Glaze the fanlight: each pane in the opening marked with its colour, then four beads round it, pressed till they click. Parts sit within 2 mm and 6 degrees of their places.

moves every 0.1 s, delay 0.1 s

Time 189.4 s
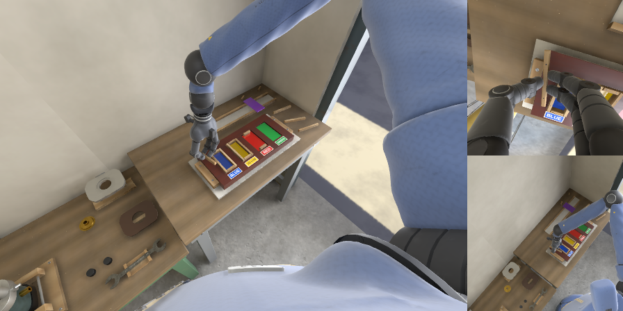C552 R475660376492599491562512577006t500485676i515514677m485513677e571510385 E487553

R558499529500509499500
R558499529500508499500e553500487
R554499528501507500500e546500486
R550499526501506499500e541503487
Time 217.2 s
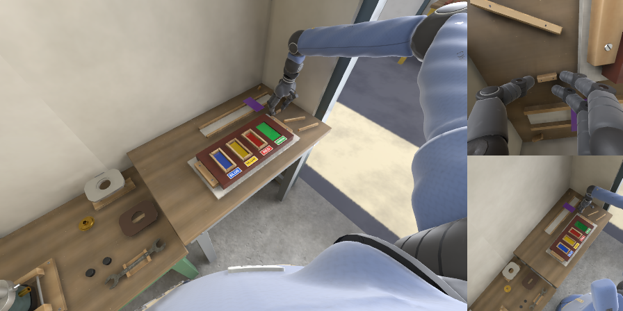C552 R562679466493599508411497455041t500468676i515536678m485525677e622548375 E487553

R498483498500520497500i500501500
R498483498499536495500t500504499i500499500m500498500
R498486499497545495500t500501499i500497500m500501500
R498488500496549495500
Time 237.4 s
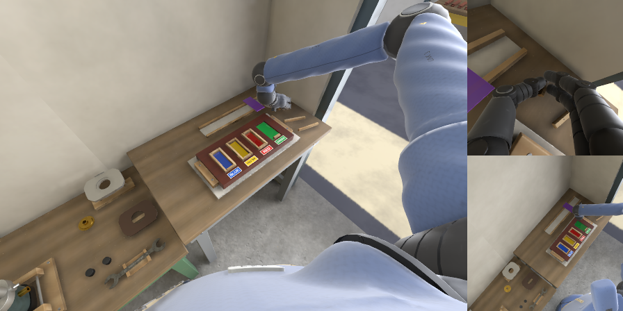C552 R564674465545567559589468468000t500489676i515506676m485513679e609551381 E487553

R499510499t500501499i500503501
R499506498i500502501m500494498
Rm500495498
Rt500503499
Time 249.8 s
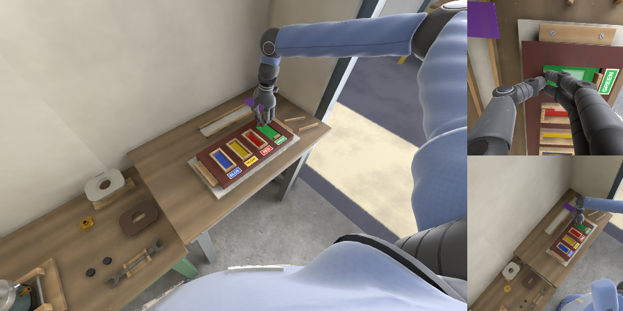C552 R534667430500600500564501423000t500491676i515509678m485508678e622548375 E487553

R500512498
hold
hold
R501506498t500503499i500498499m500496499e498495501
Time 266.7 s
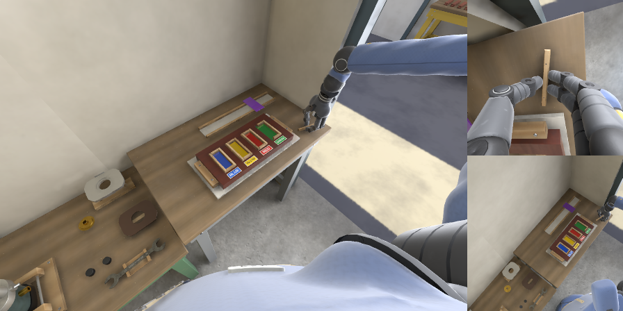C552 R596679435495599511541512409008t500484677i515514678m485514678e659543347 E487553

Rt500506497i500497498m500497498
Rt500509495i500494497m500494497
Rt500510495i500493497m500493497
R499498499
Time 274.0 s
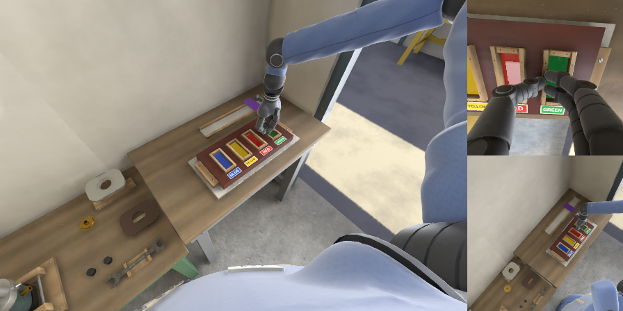C552 R538668417500600500577500564000t500490676i515508677m485508677e622527374 E487553

R500506498t500502500i500498500m500499500
R501498498t500501500i500500501m500499500e501498499
R501483498t500499500i500502500m500501500e503489496
R504465498t500498500i500503500m500503500e509481491
R514451497t500492500i500509500m500509500e519476484
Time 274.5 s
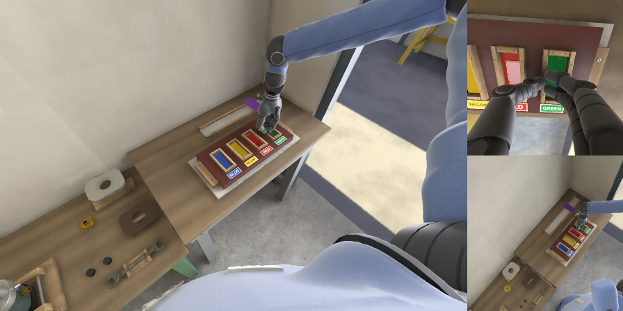C553 R539663416500600500577500564000t500489676i515509678m485508677e624521370 E487553

R525447496t500484501i500517501m500517501
R533453497t500477501i500524501m500524501
R536462498t500476500i500524500m500524500
R532471499t500484500m500517500
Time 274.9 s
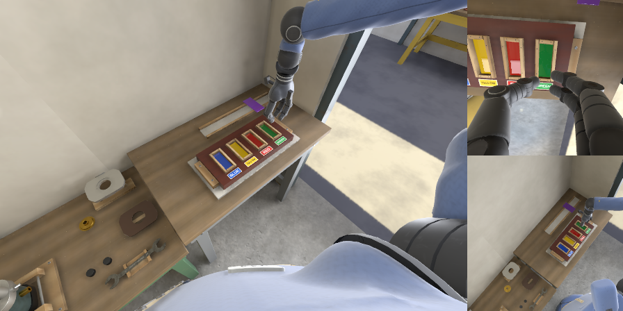C552 R548645416499600501577500564027t500474677i515523678m485523678e634514363 E487553

R525477499
R516484499t500497500i500504500
R509490498e505495494
R503494498
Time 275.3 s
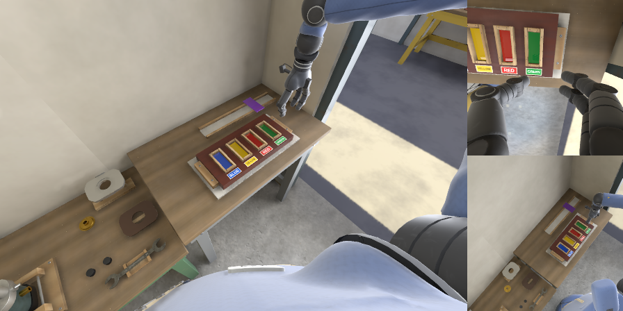C552 R560635416499600500577500564059t500459677i515540678m485540678e643512355 E487553

R500497499
hold
hold
hold
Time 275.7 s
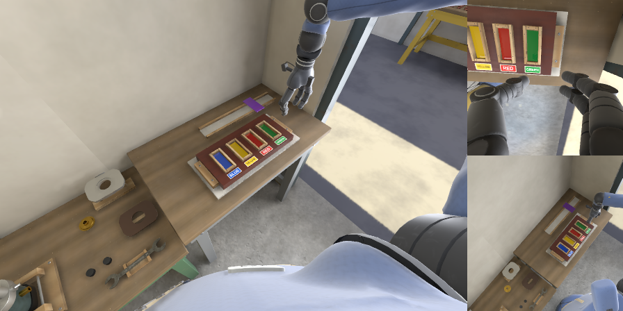C552 R561634416500600500577500564060t500458677i515540678m485540678e643510354 E487553

hold
hold
hold
hold
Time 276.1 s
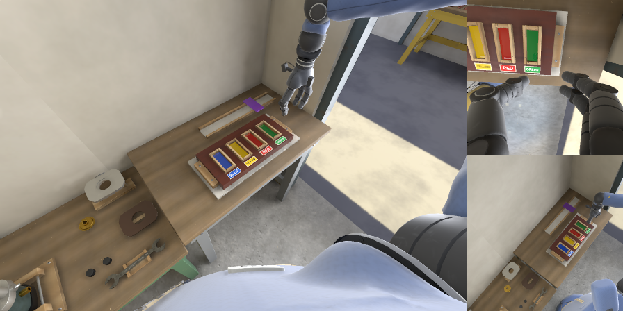C552 R561634416500600500577500564060t500458677i515540678m485540678e643510354 E487553

hold
hold
hold
hold
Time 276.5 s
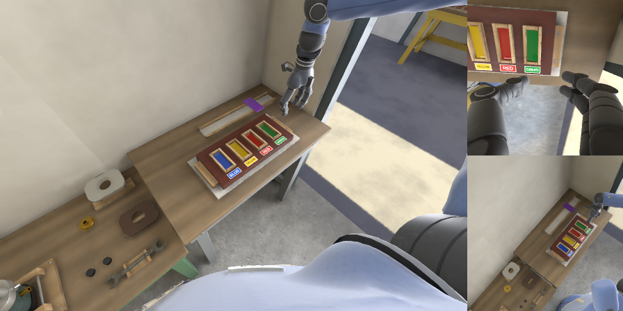C552 R561634416500600500577500564060t500458677i515540678m485540678e643510354 E487553

done
